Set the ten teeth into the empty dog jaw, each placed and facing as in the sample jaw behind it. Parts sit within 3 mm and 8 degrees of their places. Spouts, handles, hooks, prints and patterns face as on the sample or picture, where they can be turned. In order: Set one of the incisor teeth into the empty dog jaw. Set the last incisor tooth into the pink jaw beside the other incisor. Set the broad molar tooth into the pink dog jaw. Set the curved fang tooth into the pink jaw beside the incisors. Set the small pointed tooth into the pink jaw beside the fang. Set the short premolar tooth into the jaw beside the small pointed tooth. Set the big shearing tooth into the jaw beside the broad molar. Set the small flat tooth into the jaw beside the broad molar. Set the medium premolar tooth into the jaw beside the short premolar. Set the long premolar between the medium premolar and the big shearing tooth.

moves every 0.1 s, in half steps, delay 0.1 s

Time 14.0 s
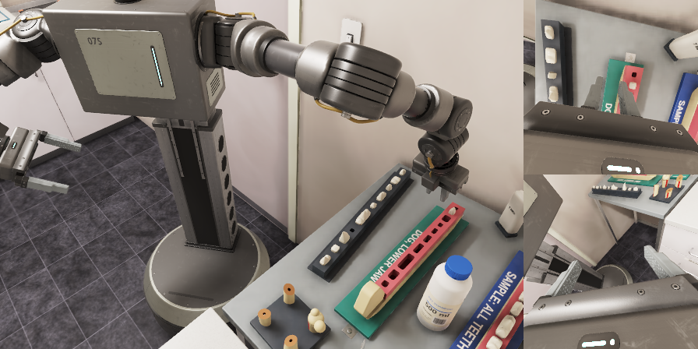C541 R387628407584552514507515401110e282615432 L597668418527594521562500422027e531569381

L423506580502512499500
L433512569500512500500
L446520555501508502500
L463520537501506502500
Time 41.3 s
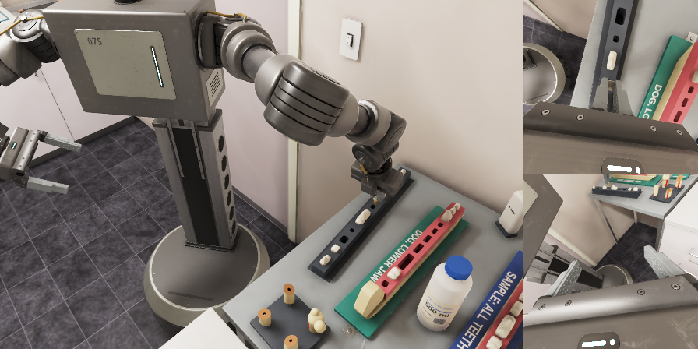C541 R387628407584552514507515401110e282615432 L565672420523594525574500433011e510570370

L576464448500506500500
L589482441500506500500
L595494436500508500500
L586500441500508500500
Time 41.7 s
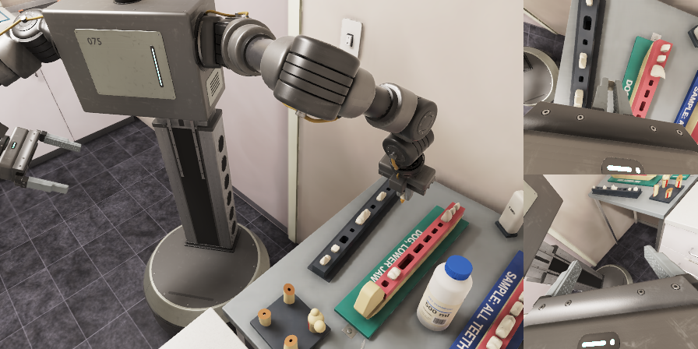C541 R387628407584552514507515401110e282615432 L579663410524594525571501430011e515563374

L571504451499508498500
L549512466
L531520478499504498500
L515520489
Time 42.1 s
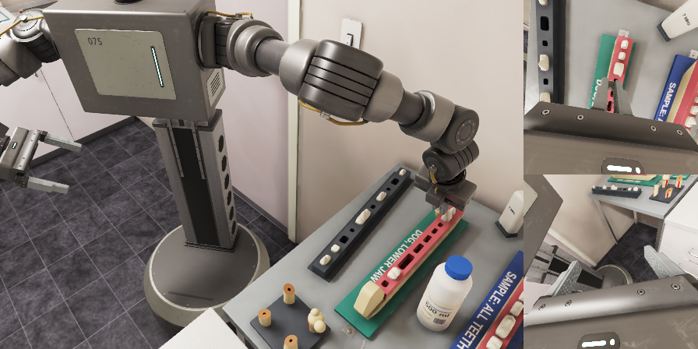C541 R387628407584552514507515401110e282615432 L595665399525594524568501426011e523566377

L505514497
L500508500
L498502501
hold
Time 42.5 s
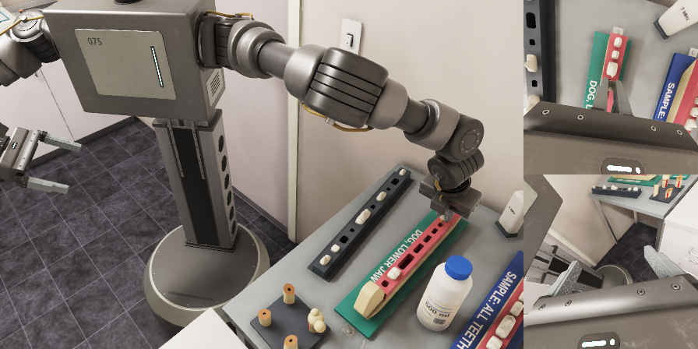C541 R387628407584552514507515401110e282615432 L597668398526594523567500426011e525569377

hold
L498508501
L498514501
L500520500
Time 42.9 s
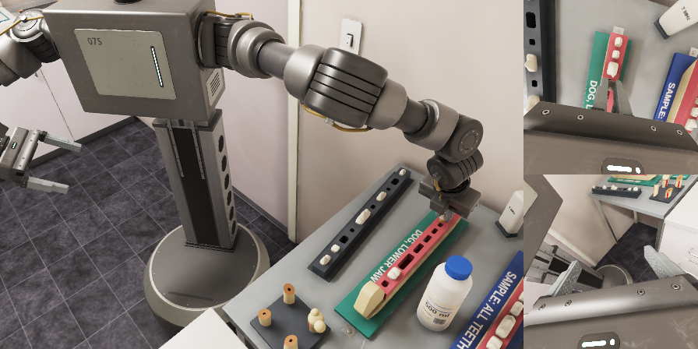C541 R387628407584552514507515401110e282615432 L597668398526594523567500426011e525570377

L501524502
L501524502
L498522501498498501500
L498518501
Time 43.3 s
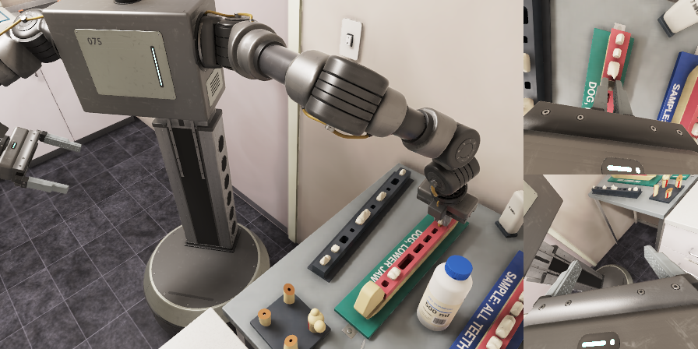C541 R387628407584552514507515401110e282615432 L597673398526594523567500426011e526573377

L498516501
L498516501
L498520501
L498522501
